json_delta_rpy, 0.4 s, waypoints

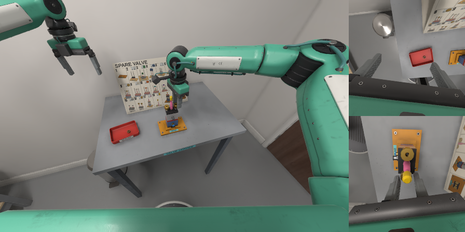R 573 -19 164, 1 0 -100, 88 47 1, 29. L 625 378 302, 0 0 -100, 0 -100 0, 110. Camera 136 0 530, 69 -1 -72, -1 -100 0

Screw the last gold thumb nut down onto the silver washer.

{"right": {"position": {"x": 4.0, "y": 2.0, "z": 0.0}, "rotation": {"roll": 0.1, "pitch": 0.2, "yaw": 43.5}}, "left": {"position": {"x": 0.3, "y": -0.2, "z": -0.1}, "rotation": {"roll": 0.1, "pitch": 0.0, "yaw": 0.0}}}
